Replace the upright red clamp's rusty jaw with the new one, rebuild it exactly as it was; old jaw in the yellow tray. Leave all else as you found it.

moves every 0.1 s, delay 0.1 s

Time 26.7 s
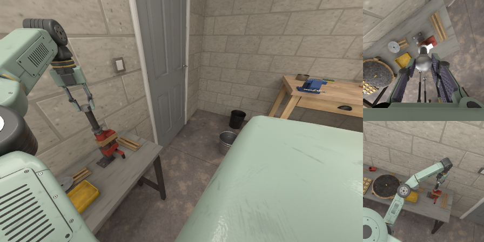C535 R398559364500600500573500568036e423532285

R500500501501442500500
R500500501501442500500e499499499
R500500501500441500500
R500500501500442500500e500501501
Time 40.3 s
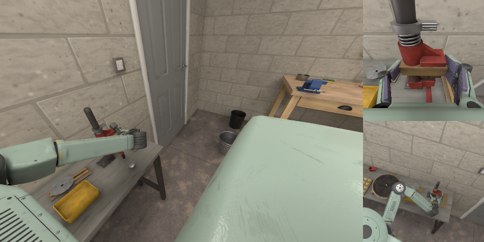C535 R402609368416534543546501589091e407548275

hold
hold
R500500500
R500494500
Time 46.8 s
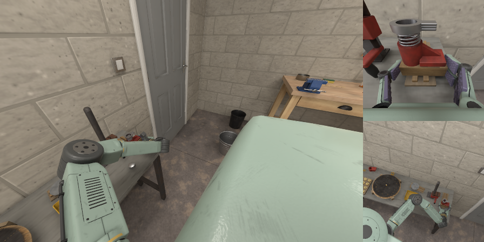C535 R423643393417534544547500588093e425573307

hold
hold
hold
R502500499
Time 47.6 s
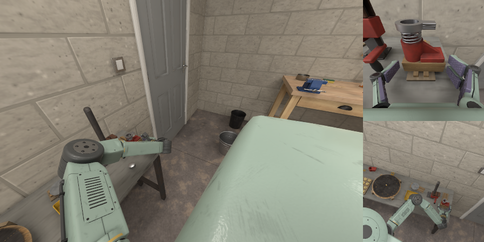C535 R428642390417534545547500588106e425573307

R514476480498500497500e501466495
R496470479497499494500e490462482
R482466477496499492500e476467467
R476464476495499491500e470472458
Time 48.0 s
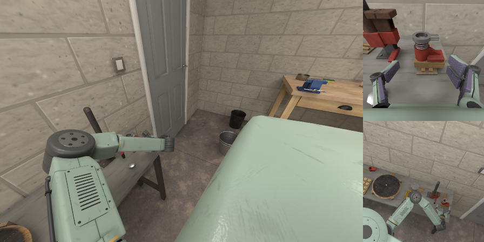C535 R430630381420542543548500588106e422559301

R471462473495499490500e470471451
R470465472494499490500e471478448
R469471471494499490500e469494446
R469477474495499491500e472504451
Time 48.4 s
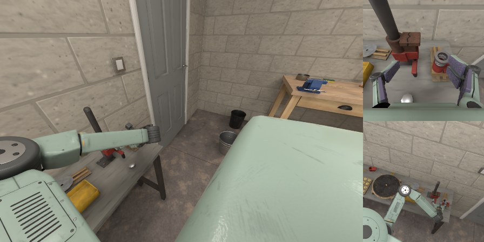C535 R419615370427556539547500588106e409551281

R466488484497499494500
R467498497499500497500
R470506507
R475508510
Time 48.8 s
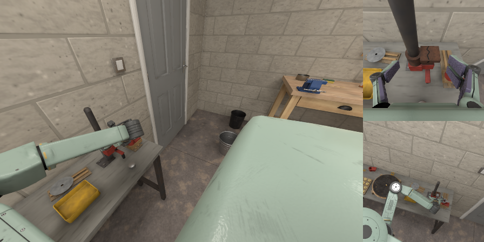C535 R405613367430562537547500588106e403553269

R482507509
R487506506
R493503503500500500500
hold
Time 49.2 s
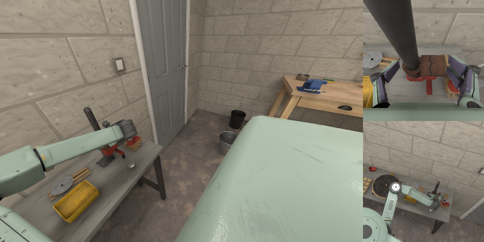C535 R399616369430561537547500589106e402555269

hold
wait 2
R500499501500500500486
R500499501500500500466
hold
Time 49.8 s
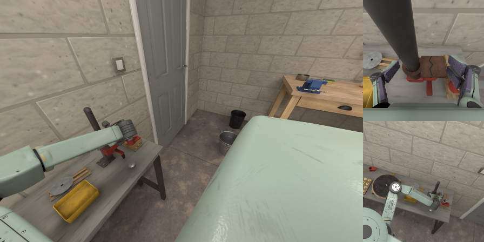C535 R399616370430561537547500589103e402555269

hold
hold
hold
hold
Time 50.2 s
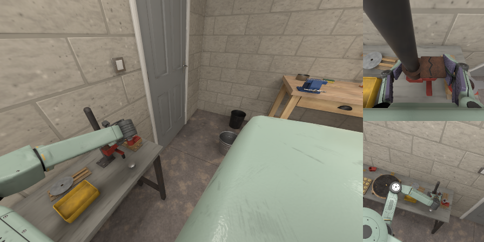C535 R399616370430561537547500589084e402555269

hold
hold
R500499500
R500493500
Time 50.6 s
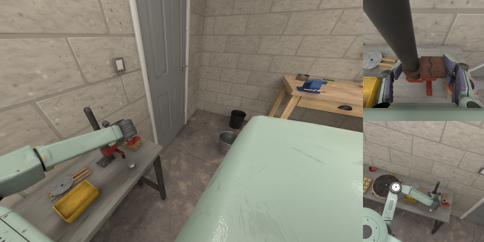C535 R399615370430561537547500589084e402555269

R500484500
R500470500
R501459500e500495494
R501453500e500495494
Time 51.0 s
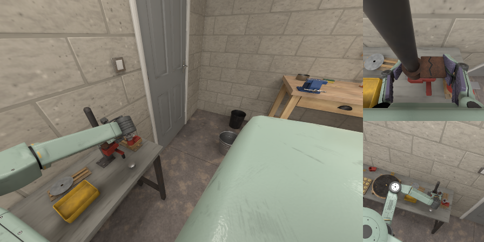C535 R399608370430562537547500589084e402552267

R500452500e500497496
R500451500e501496498
R500453500
R500454500
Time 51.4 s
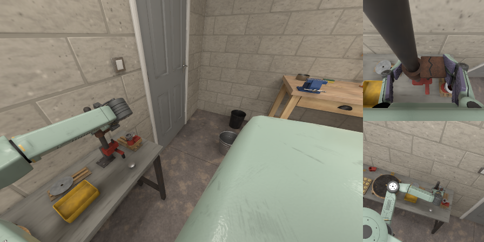C535 R399588370431562537547500588084e403550266

R500452500
R501452500
R501453500e504494506
R500454500e504497508
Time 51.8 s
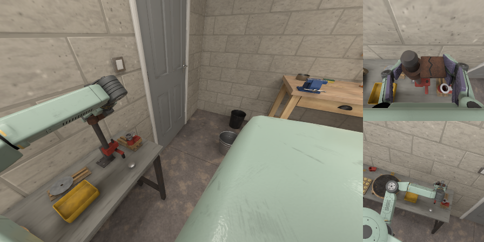C535 R399568370430562537546500589084e406543266

R499455500
R500456498
R500461493
R495473481
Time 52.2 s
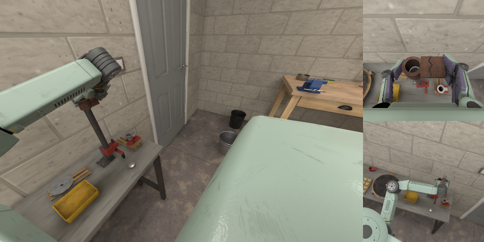C535 R399550369430562537547500588084e408538267

R489487468
R486500456
R485511451
R486524453
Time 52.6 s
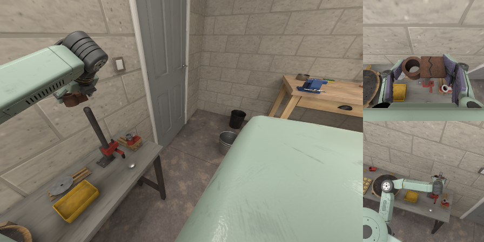C535 R396546358430561537547500588084e406538256

R487533458
R489540462
R489542463e492523455
R489542464
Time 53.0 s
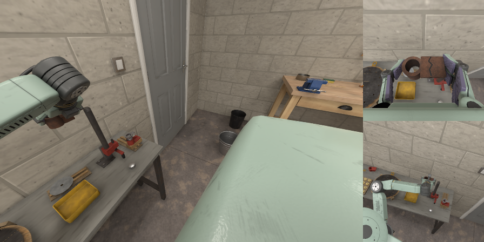C535 R389560338430561537547500588084e399549233

R489543464
R490542465
R490544465
R492544469500501499500
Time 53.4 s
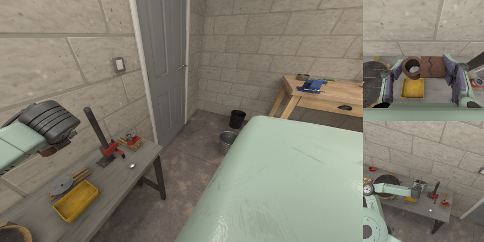C535 R385578323430561537547500588084e398561215

R493548473
R494552480
R496553487499500500500
R499555493
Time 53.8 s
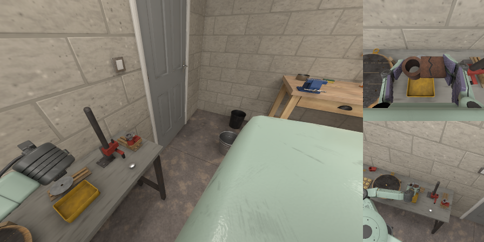C535 R382596314431561538547499588084e400571205

R500555497
R501553499
R501547500e501523499
R501535499e501514498
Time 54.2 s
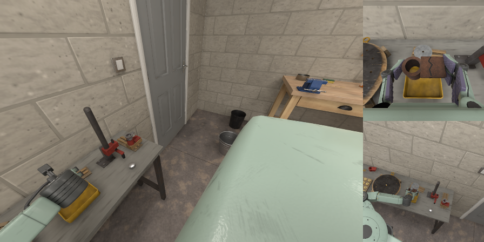C535 R381622312431562537548500588084e401586202

R501522499
R501510500
hold
hold
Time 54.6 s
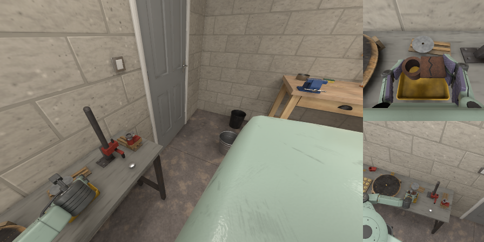C535 R381630313431562537548500588084e401588202

hold
hold
R500505499
R500511499
R500519499
